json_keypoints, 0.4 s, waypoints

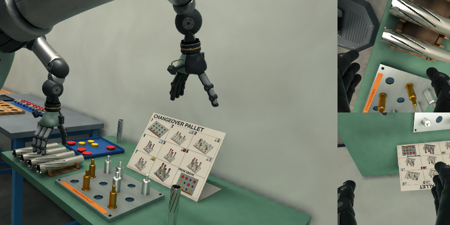R 563 -426 425, 35 0 -94, 1 100 0, 126, tips 0 -75 145, 23 74 147, 0 74 147, -23 74 147. L 376 108 140, 5 2 -100, 95 31 5, 113, tips 0 66 145, 23 -64 146, 0 -65 147, -23 -64 147. Base. Camera -161 -928 524, 76 63 -18, 65 -75 12
{"right": {"points": [521.2, -425.8, 537.7, 562.5, -498.6, 424.9, 563.3, -352.5, 425.5], "thumb": [0.0, -75.3, 145.1], "index": [23.0, 73.7, 146.7], "middle": [0.0, 73.7, 146.7], "ring": [-23.0, 73.7, 146.7]}, "left": {"points": [369.8, 104.7, 259.3, 438.6, 128.0, 143.1, 312.6, 87.4, 136.0], "thumb": [0.0, 65.6, 145.4], "index": [23.0, -64.2, 146.5], "middle": [0.0, -64.7, 146.9], "ring": [-23.0, -64.3, 146.7]}, "base": [0.0, 0.0, 0.000]}

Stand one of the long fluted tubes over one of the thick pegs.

{"right": {"points": [521.0, -426.3, 538.6, 561.5, -499.0, 425.4, 562.1, -352.9, 426.2], "index": [23.0, 73.6, 146.8], "middle": [0.0, 73.6, 146.8]}, "left": {"points": [372.3, 118.6, 254.0, 422.9, 160.2, 139.1, 344.5, 82.4, 129.9], "thumb": [0.0, 54.7, 145.5], "index": [23.0, -53.4, 146.5], "middle": [0.0, -53.8, 146.9], "ring": [-23.0, -53.6, 146.7]}, "base": [0.6, -0.1, 0.001]}
